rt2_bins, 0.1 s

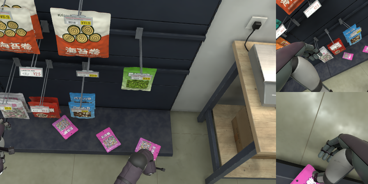R 529 -537 3, 76 -25 -60, -57 18 -80, 39, tips 15 15 139, 21 69 140, 4 70 140, -12 70 136, -27 73 121. L 321 172 860, 0 0 -100, -100 -9 0, 114, tips 15 24 137, 21 -109 141, 4 -109 140, -13 -110 136, -28 -111 118. Camera -78 -208 1960, 51 -11 -85, -1 -99 12

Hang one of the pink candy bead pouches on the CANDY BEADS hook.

0 137 127 128 126 121 128 174 128 131 128 128 127 128 128 128 128 128 126 128 128 126 128 128 128 128 128 128 128 0 128 128 128 128 128 128 128 128 128 128 128 128 128 128 128
